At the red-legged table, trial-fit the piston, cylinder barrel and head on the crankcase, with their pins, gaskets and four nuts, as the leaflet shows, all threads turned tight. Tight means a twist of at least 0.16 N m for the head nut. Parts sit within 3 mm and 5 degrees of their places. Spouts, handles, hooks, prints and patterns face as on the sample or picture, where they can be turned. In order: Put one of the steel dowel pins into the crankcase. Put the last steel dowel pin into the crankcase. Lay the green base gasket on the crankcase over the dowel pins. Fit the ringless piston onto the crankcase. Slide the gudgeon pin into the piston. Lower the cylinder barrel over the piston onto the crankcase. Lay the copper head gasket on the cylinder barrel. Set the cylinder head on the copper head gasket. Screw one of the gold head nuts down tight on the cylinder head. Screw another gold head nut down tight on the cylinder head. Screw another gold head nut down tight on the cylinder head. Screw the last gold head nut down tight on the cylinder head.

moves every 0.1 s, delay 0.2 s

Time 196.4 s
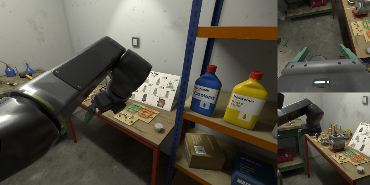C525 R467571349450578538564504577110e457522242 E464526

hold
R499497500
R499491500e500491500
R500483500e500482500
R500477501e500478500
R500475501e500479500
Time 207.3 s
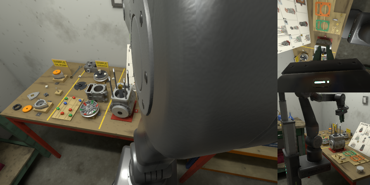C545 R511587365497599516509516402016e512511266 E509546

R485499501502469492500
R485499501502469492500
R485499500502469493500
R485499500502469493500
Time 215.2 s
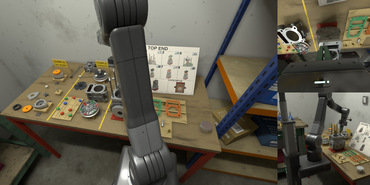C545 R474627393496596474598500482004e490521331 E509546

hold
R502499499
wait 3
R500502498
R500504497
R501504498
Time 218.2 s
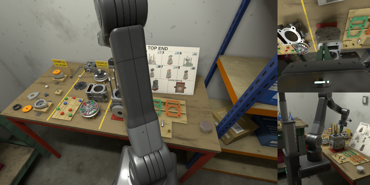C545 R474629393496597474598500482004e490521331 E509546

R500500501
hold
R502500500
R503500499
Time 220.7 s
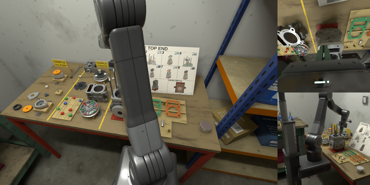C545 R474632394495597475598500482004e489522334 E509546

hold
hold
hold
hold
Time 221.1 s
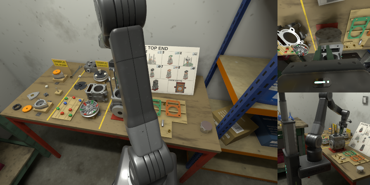C545 R474632393495596474598500482016e490522333 E509546

R503491502
R509484503501502500500
R527487500504507499500
R546495493505511498500
R553499488506514498500
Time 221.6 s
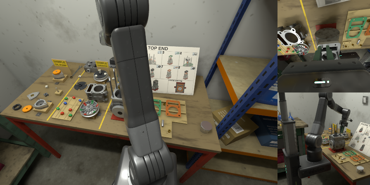C545 R477628394495597475598500480016e491522332 E509546

R552500483506514498500
R546500474506514498500
R539501464506514497500
R529506457506515496500
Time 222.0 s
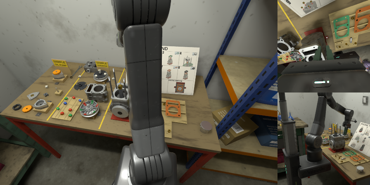C545 R499628388493599485592500460016e500517323 E509546

R520514455506515496500
R508526458506515495500
R498535462505515495500
R493540466504514496500
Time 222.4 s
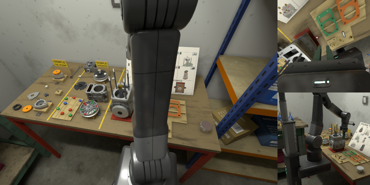C545 R510633370496600495580500441016e506511307 E509546

R491541468504513496500
R491540470504512496500
R492536472504512496500
R494526479503509497500
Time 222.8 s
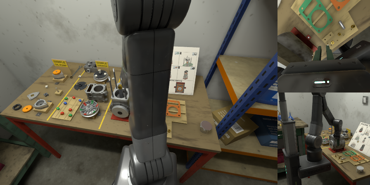C545 R507650356503600502566500425016e503511307 E509546

R496516487502505499500
R498507494501503500500
R500502498
hold
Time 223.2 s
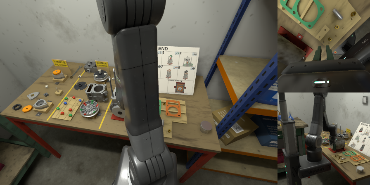C545 R505660348507600505558500418016e496514316 E509546

hold
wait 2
R500500501
R500501501
hold
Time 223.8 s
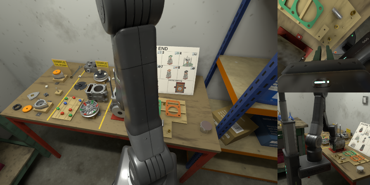C545 R504660348507600505557500418016e495515316 E509546

hold
hold
R503504500495500505500
R504509501491500512500
R504513503489500516500
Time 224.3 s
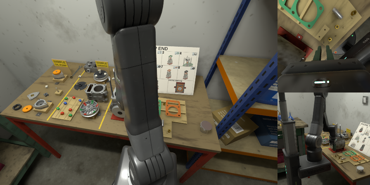C545 R504661348507600505557500418016e495515317 E509546

R504515503488500517500
R503515503490500514500
R501513502495499508500
R500509499
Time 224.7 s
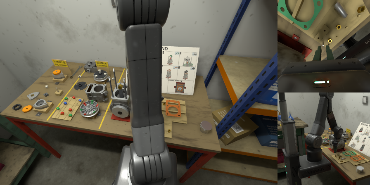C545 R506665349489599492557500418016e502519330 E509546

R500504498
R500501499500500500500
hold
hold
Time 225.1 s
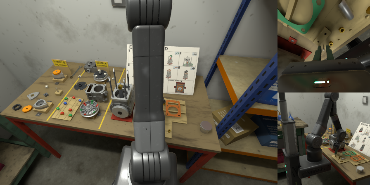C545 R506670349479597485557500418016e505523338 E509546

R500499499500500500484
hold
hold
hold
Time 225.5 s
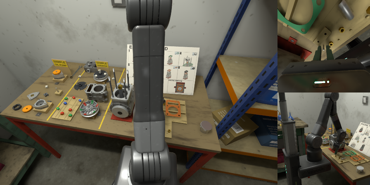C545 R506670349479597485557500418016e505523338 E509546

hold
hold
R500495500
R500485500
R500475505500498500500
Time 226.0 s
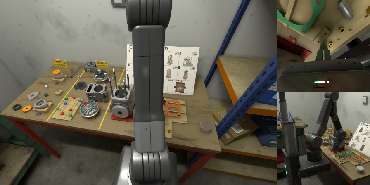C545 R506670349479597485557500418004e505523338 E509546

R501468513500493500500
R501463523500489500500
R501461532500486500500
R500461537500484500500
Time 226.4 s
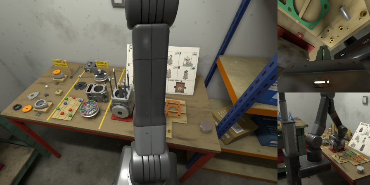C545 R507658354480597484563500422004e506518328 E509546

R498462539500483500500
R494464540500483500500
R489468542500483500500
R485471543500483500500
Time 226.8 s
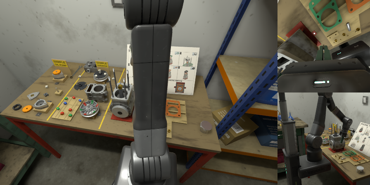C545 R506641370485597480580500439004e505515320 E509546

R483473544500483500500
R479476539500483501500
R474480531500483501500
R472486517500485500500
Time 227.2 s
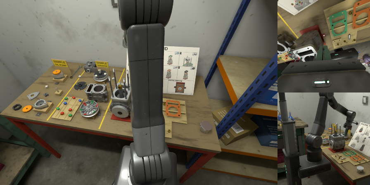C545 R500629388491597476592499462004e502517326 E509546

R473496499500489500500
R480504489500493501500
R490508488
R497507492500499500500
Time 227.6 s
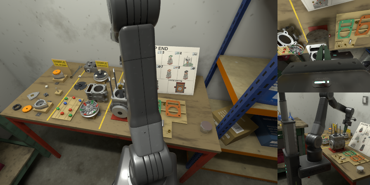C545 R488625393496596474598499481004e497520330 E509546

R499504495
hold
R501499499
hold
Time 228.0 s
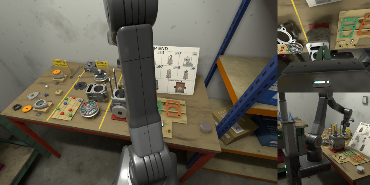C545 R486627391496596474599500483004e495519329 E509546

hold
hold
R501499498
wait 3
R500502498
R500505498
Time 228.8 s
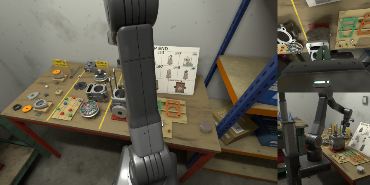C545 R486627391496596474599500483004e495519329 E509546

R501505499
R501503499
R501501499
hold
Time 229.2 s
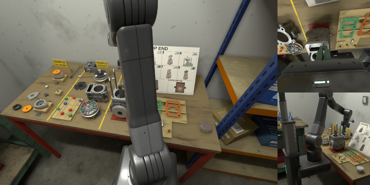C545 R486629391496596474599500483004e495520329 E509546

R501501498
R500501498
hold
R500500499
hold
R501501499
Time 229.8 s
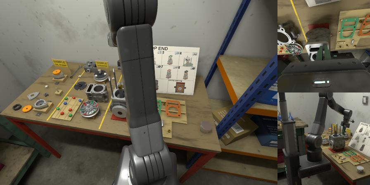C545 R486629391496597474599500483004e495520329 E509546

R501503498
R500504498
R500503498
hold
